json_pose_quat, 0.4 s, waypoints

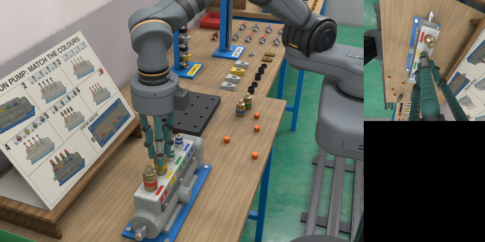R 486 303 942, 0 0 -100, 56 83 0, 26. Base. Camera 182 950 1512, 30 -78 -56, -94 -34 -3
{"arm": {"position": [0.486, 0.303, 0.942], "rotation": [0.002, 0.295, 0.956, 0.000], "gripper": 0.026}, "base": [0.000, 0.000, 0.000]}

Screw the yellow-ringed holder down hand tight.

{"arm": {"position": [0.486, 0.302, 0.942], "rotation": [-0.002, 0.678, 0.735, 0.000], "gripper": 0.018}, "base": [0.000, 0.000, -0.001]}
